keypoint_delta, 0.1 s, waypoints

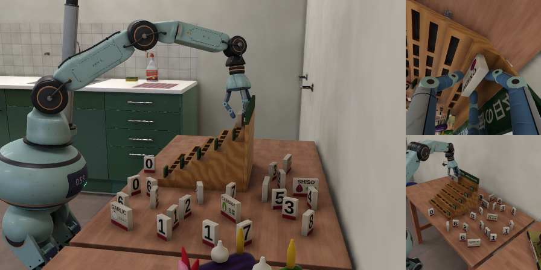R 145 302 1570, 11 97 -20, 96 -16 -25, 44, tips 0 -30 147, 27 15 147, -25 15 147. Base. Camera 1333, 0 24 97, 100 0 0

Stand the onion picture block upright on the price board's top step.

R493472488498502502506499499t500500500i500502500m500500500 B500500500
